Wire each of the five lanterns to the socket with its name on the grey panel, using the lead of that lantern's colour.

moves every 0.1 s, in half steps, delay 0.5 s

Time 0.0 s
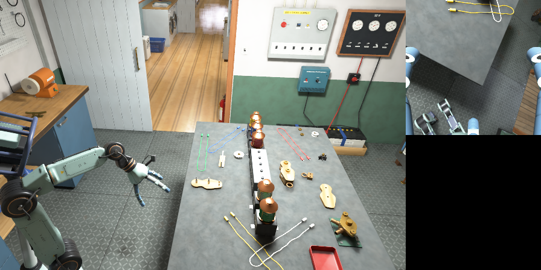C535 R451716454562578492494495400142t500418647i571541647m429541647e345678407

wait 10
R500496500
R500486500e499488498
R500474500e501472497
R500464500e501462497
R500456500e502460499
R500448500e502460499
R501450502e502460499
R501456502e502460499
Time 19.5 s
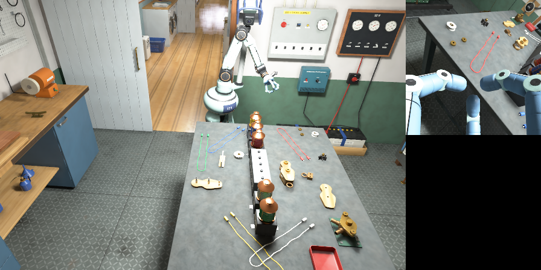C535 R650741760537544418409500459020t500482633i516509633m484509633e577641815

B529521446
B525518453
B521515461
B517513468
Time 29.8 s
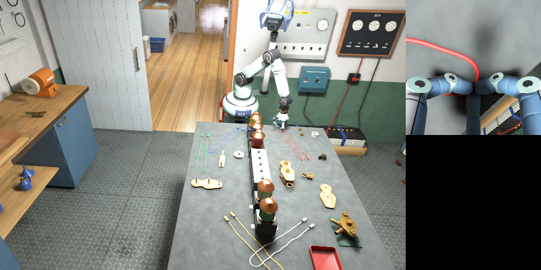C535 R659800711500600500499500600004t500490632i509506632m491505633e628664745

hold
hold
hold
R500494500
R499482498
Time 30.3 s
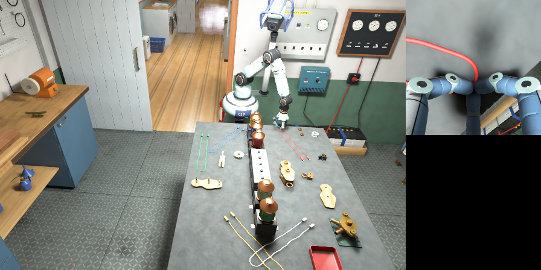C535 R659799711500600500499500600003t500491633i509505633m491505633e628664745

R500466496
R503452492500502500500
R505442487504510498500
R505432479509520496500
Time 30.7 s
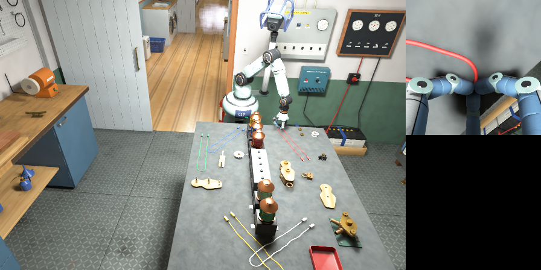C535 R659799711500600500499500600003t500492633i509505633m491505633e628664745

R505426473514534493500
R505428471517544489500
R505432471519548488500
R504434471519550488500
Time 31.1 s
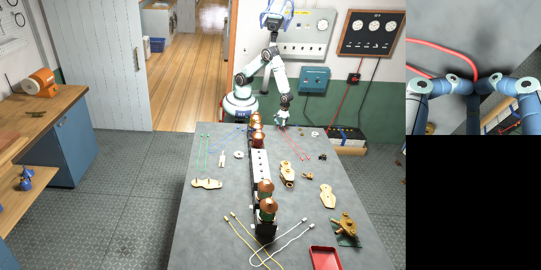C535 R659791710500600500501500600003t500492633i509505633m491505633e625661748

R504438471519550488500
R503442474518550487500
R503446474518550487500
R502448477519550488500
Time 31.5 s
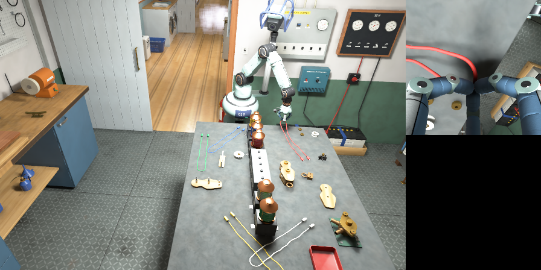C535 R660775704508599509528489595003t500492633i509505633m491505633e619656750

R502452477519548488500
R504452476518550487500
R502454477520550486500
R503452479520550486500
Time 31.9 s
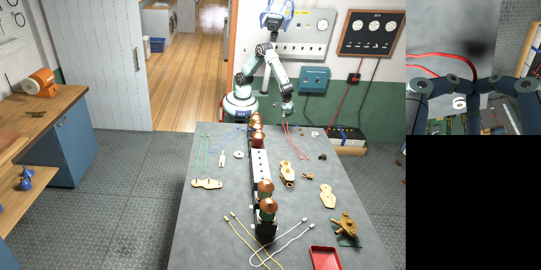C535 R662762699522596517560473575003t500492633i509505633m491505633e613654750

R503454479518550487500
R503456479518550487500
R503456479518550487500
R501458479518550487500
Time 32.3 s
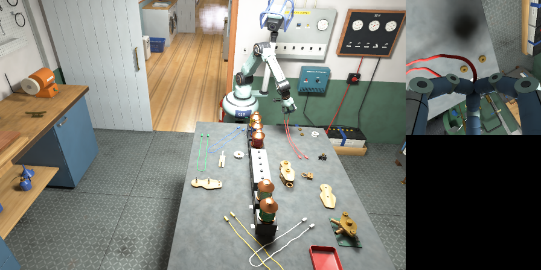C535 R663751694538591519580458543002t500492633i509505633m491505633e609653751

R501458479518550487500
R503456479518550487500
R503458479518550487500
R505458478518550487500
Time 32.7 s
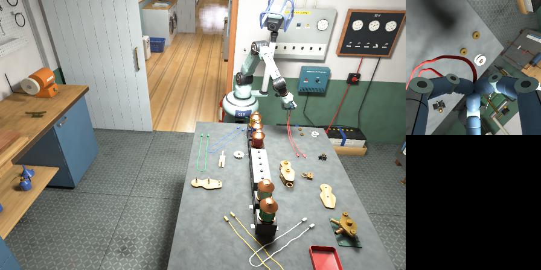C535 R664740689553584513584446504002t500492633i509505633m492505633e605651753

R505458478518550487500
R505458478518550487500
R505458479517550485500
R505458479517550485500
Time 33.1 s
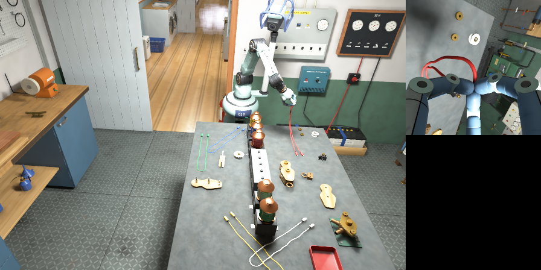C535 R665731684564577502572440465002t500492633i509505633m492505633e602648757

R505456478518550487500
R505458478518550487500
R506458477518548487500
R506458477518548487500
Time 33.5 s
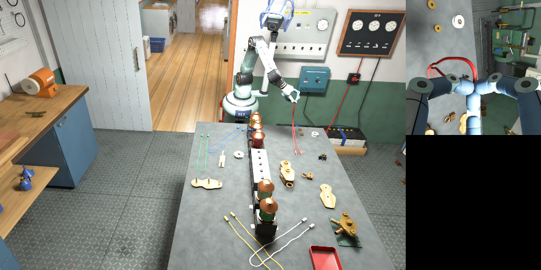C535 R666723679569572488551441437002t500492633i509505633m492505633e600645762

R506458477516546488500
R505460478514544488500
R505462479513542489500
R504462480513540489500
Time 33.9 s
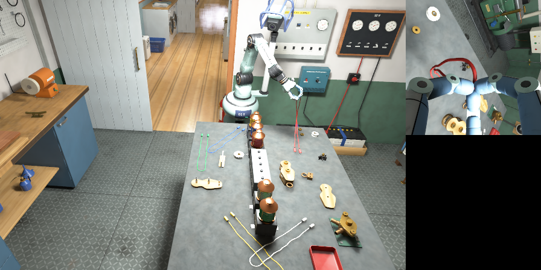C535 R667712673568567469512448415002t500492633i509505633m492505633e598643769

R502462481513538489500
R501464479513538489500
R499464480512536488500
R498462479512536488500
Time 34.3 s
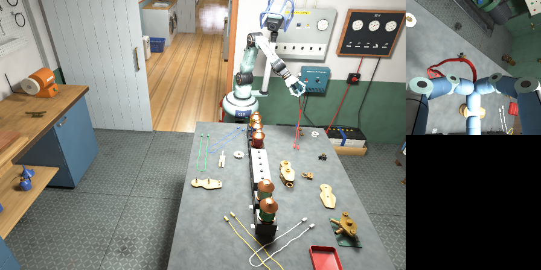C535 R668703667560566454477459411002t500492633i509505633m492505633e599641772

R498458479510536488500
R496454478510538488500
R492450475511540486500
R488444472508542485500
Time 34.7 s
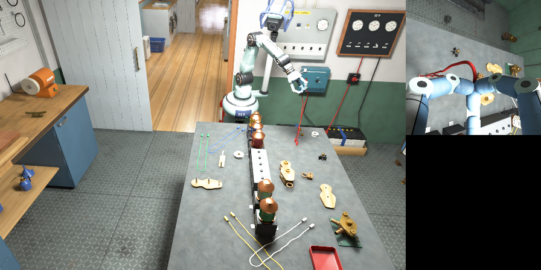C535 R668696663552566446453469417002t500492633i509505633m492505633e599641774

R479432466503540483500
R472418461495534480500
R459406458482524482500
R448402459473514486500
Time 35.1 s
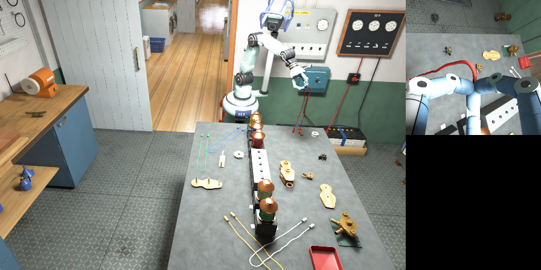C535 R667685657540566437427481434002t500492633i509505633m492505633e601641773

R441398458469512486500
R437400458470512488500
R429404461473512491500
R420410464479512493500
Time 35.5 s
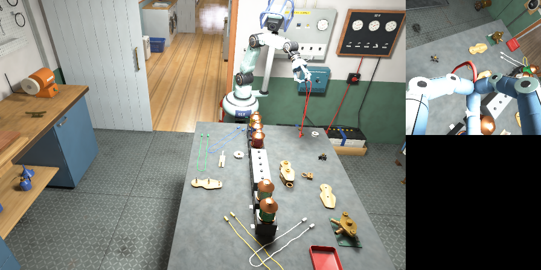C535 R662669649531561427410493456002t500492633i509505633m492505633e603643770

R404422474485516496500
R393438482490518498500
R383454493495520498500
R377472503497522499500
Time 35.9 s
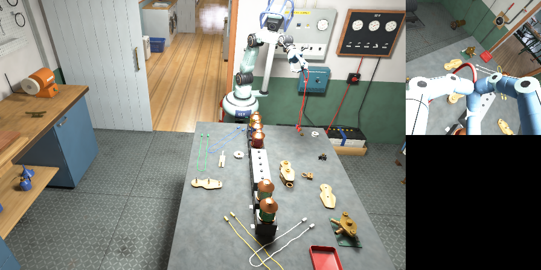C535 R649646640528541413406493466002t500492633i509505633m492505633e600642771

R376488510501524502500
R374494516503524501500
R378498516504522500500
R385500515505522502500
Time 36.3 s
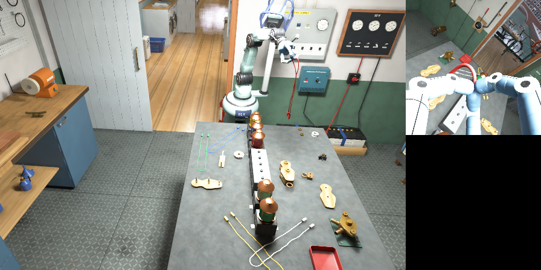C535 R627630634519532407403493478002t500492633i509505633m492505633e597642770

R396502511504520500500
R411500510504518500500
R424500509503516501500
R435500508503514501500
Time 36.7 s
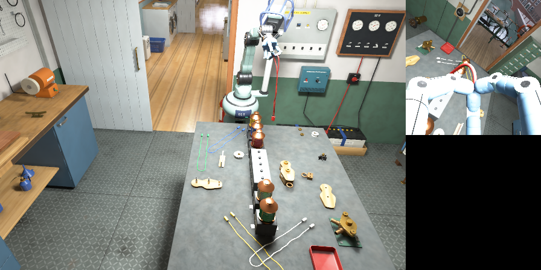C535 R599627636503533406400493494002t500492633i509505633m492505633e592640774

R437500509503512501500
R441500507502512499500
R456500506500510500500
R470500503500506500500
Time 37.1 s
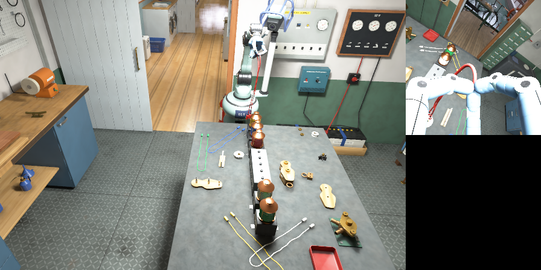C535 R577627639490536407401493508002t500492633i509505633m492505633e590640775

R486498503
hold
R500500500
hold
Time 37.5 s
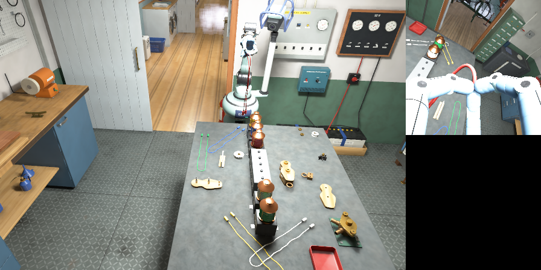C535 R563628640482537409402493517002t500492633i509505633m492505633e588640775

hold
hold
hold
hold
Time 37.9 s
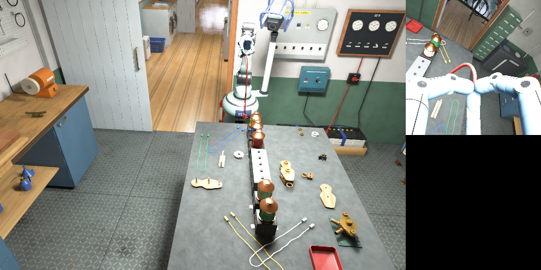C535 R560627641481537409402493518002t500492633i509505633m492505633e587640774

hold
hold
hold
hold
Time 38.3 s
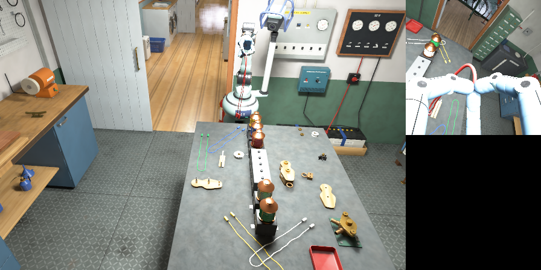C535 R561628641480537409402493518002t500492633i509505633m492505633e587640774

hold
hold
hold
hold
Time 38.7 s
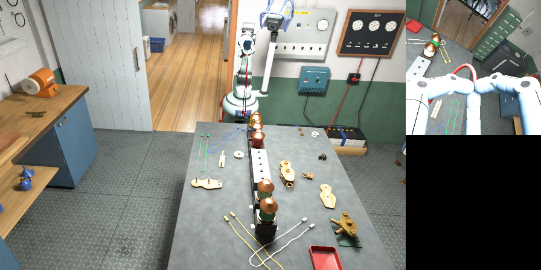C535 R561628641481537409402493518002t500492633i509505633m492505633e587640774

hold
hold
hold
hold
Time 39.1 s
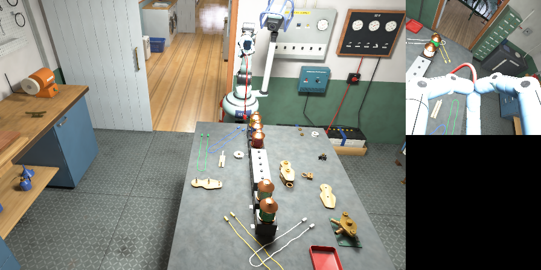C535 R561628641481537409402493518002t500492633i509505633m492505633e587640774

hold
hold
hold
hold
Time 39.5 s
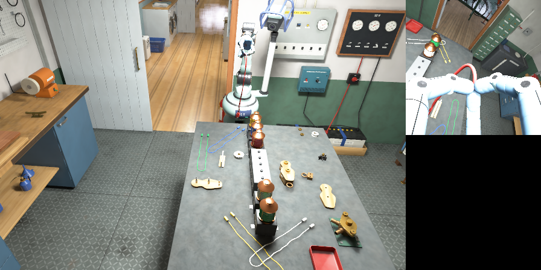C535 R561628641480537409402493518002t500492633i509505633m492505633e587640774

hold
hold
hold
hold
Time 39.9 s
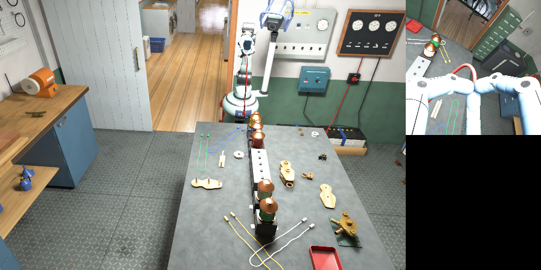C535 R561628641481537409402493518002t500492633i509505633m492505633e587640774

hold
hold
hold
hold
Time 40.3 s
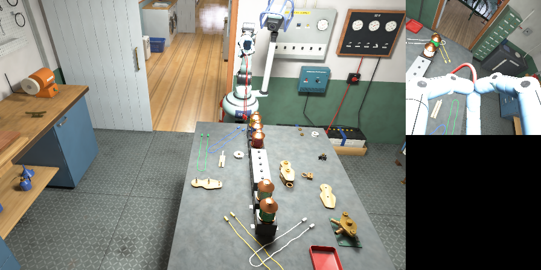C535 R561628641481537409402493518002t500492633i509505633m492505633e587640774

hold
hold
hold
hold
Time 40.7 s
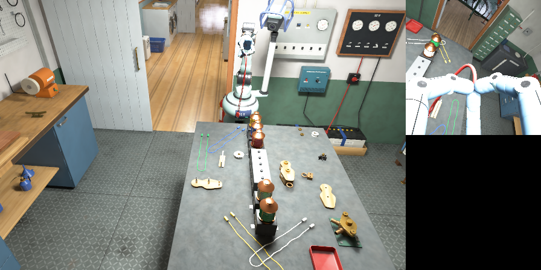C535 R561628641481537409402493518002t500492633i509505633m492505633e587640774

hold
hold
hold
hold
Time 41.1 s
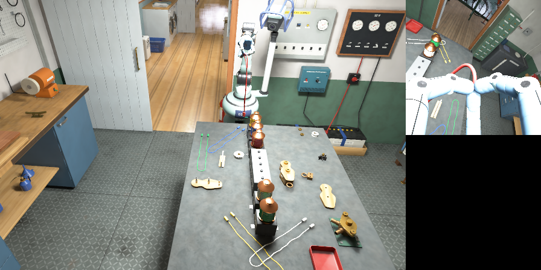C535 R561628641481537409402493518002t500492633i509505633m492505633e587640774

hold
hold
hold
hold
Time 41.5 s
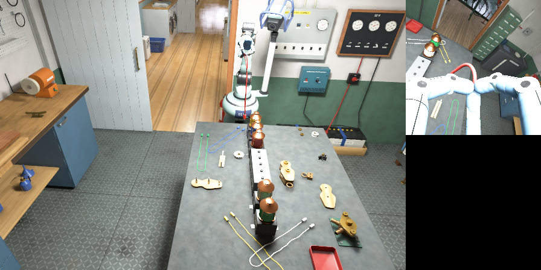C535 R561628641481537409402493518002t500492633i509505633m492505633e587640774

hold
hold
hold
hold
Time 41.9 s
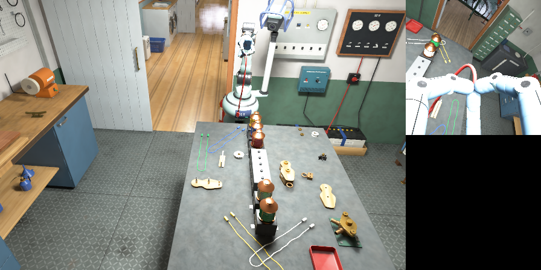C535 R561628641481537409402493518002t500492633i509505633m492505633e587640774

hold
hold
hold
hold
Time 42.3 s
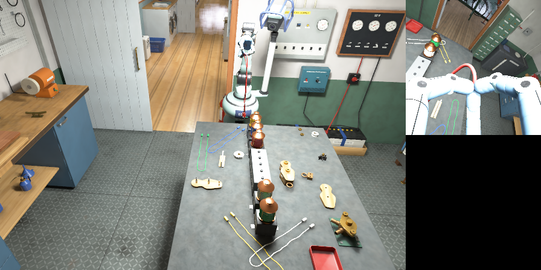C535 R561628641481537409402493518002t500492633i509505633m492505633e587640774

hold
hold
hold
hold
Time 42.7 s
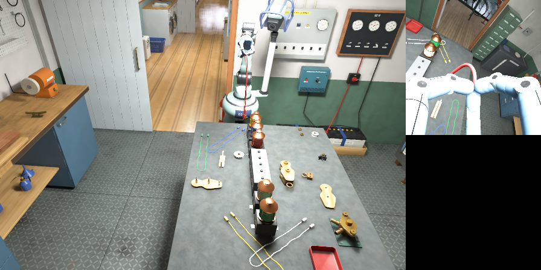C535 R561628641481537409402493518002t500492633i509505633m492505633e587640774

hold
hold
hold
hold
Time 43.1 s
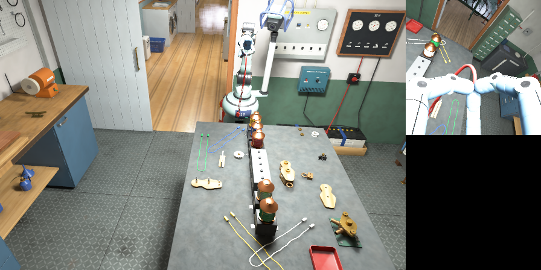C535 R561628641481537409402493518002t500492633i509505633m492505633e587640774

hold
hold
hold
hold
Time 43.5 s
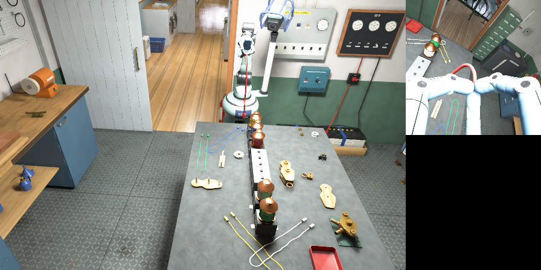C535 R561628641481537409402493518002t500492633i509505633m492505633e587640774

hold
hold
hold
hold
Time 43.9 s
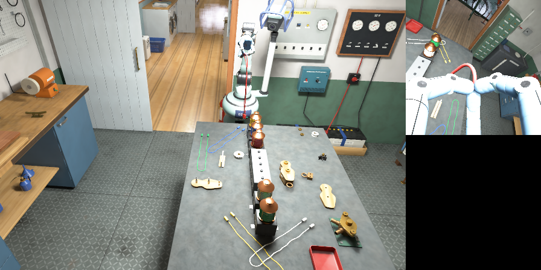C535 R561628641481537409402493518002t500492633i509505633m492505633e587640774

hold
hold
hold
hold
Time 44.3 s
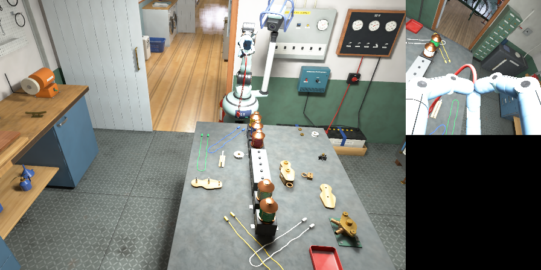C535 R561628641480537409402493518002t500492633i509505633m492505633e587640774

hold
hold
hold
hold
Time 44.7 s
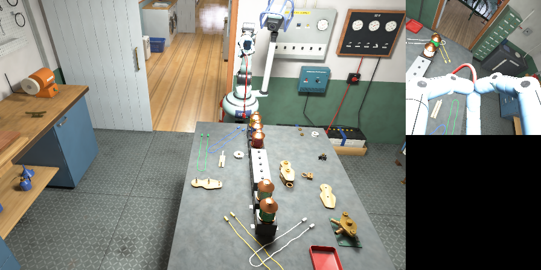C535 R561628641481537409402493518002t500492633i509505633m492505633e587640774

hold
R501518502504500498500
R500542504506500495500
R499570507508500489500
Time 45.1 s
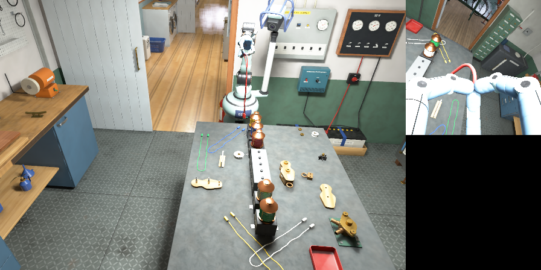C535 R561628641481537409402493518002t500492633i509505633m492505633e587640774

R500594509510500484500
R501610511512500479500
R501616511510502475500
R499620512508504471500
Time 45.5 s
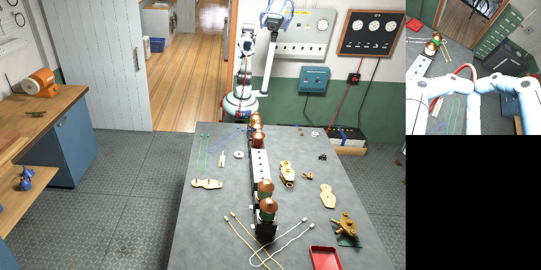C535 R561630641481539410402494518002t500492633i509505633m492505633e587640775

R497620513506508472500
R496616515506510472500
R495618521505514471500
R485612532504520471500
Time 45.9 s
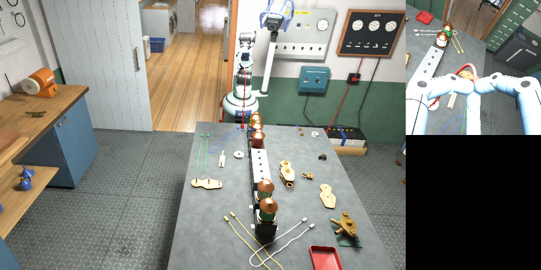C535 R561652643487547413402505518002t500492633i509505633m492505633e588639779

R475606544503524474500
R463598556503528479500
R455588562505528487500
R453588568506528495500
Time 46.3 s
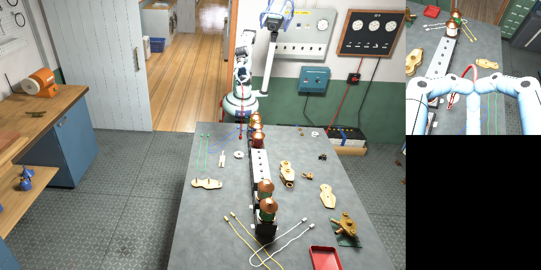C535 R561678646492554416406525525002t500492633i509505633m492505633e588639782

R452586566507526501500
R463568552508518503500
R471554541507512505500
R474542533506510504500
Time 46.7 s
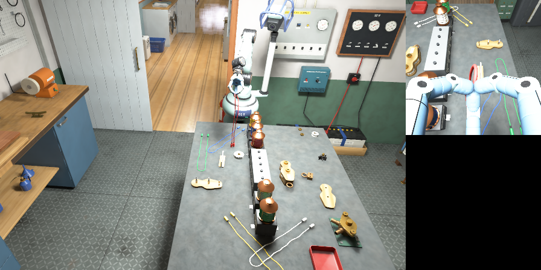C535 R554701657486557419419540542002t500492633i509505633m492505633e589638784

R480532523504508503500
R486524516504506503500
R489518514504504503500
R491516513503504501500
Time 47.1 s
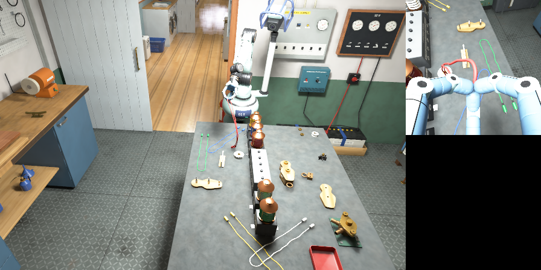C535 R546717669474560425427538556002t500492633i509505633m492505633e589638787

R492516511503504501500
R492516511504504503500
R492514511504504503500
R493516512503504501500
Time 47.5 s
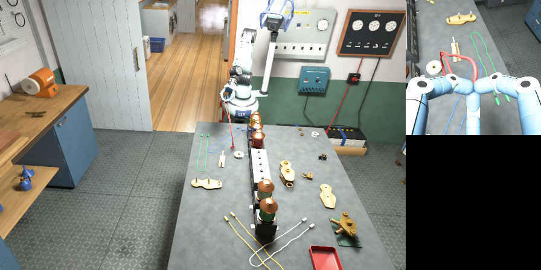C535 R542723674469561428429535561002t500492633i509505633m492505633e589638786

R491516513503504501500
R480536528505510502500
R464566549511518504500
R457584562513526503500
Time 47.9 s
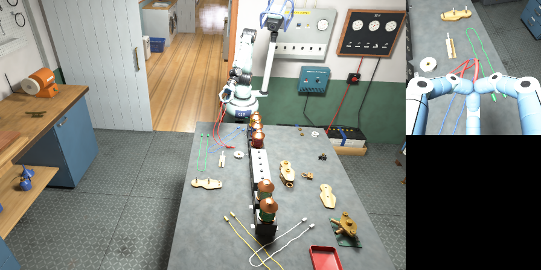C535 R540726677466562430430533563002t500492633i509505633m492505633e588638786

R452590566513532500500
R454590565515534499500
R456590564515536499500
R455588562515538499500
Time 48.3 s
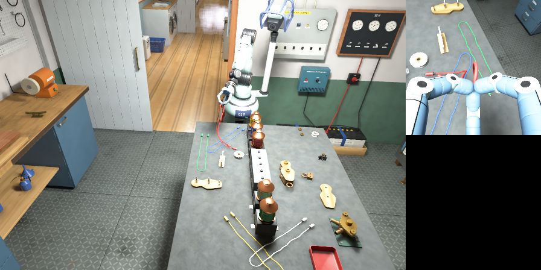C535 R536733682461564434434530568002t500492633i509505633m492505633e588638784

R455588562518538500500
R455588562521536501500
R455588562522534500500
R455586562522532500500
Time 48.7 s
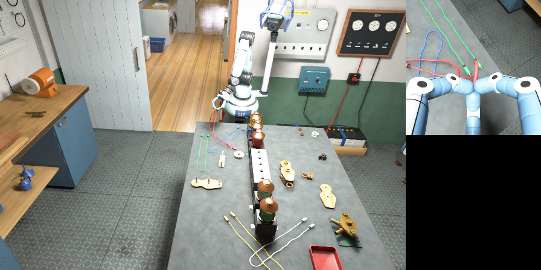C535 R526752696447570452452522585002t500492633i509505633m492505633e584640776

R458580559520530499500
R467568550516524501500
R474552537512518501500
R480538528
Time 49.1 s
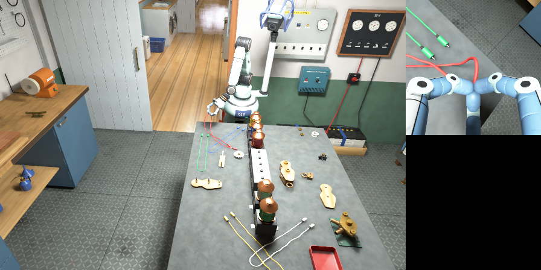C535 R515771711437575478477510597002t500492633i509505633m492505633e576647761

R484528521502504499500
R489518514
R496508506
hold
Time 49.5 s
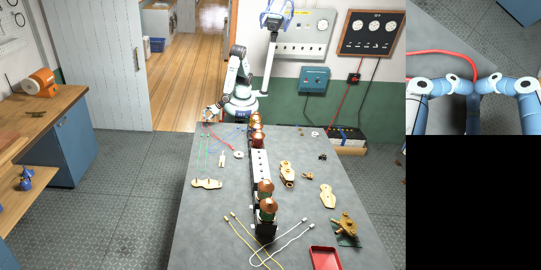C535 R507788723435576501497496600002t500492633i509505633m492505633e565658747

hold
hold
Rt500505496i493496494m507496494
Rt500498498i499500497m501500497
